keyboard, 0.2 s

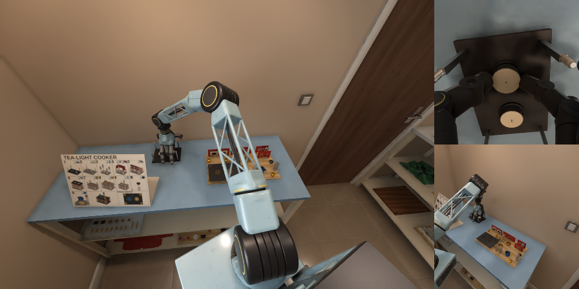R -318 835 782, 2 100 0, -8 0 -100, 33, tips 0 -30 175, 30 98 176, 0 26 177, -30 96 176. Base. Camera 1758, 0 70 71, 100 0 0

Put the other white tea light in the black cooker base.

> a1 f3 w1 x15
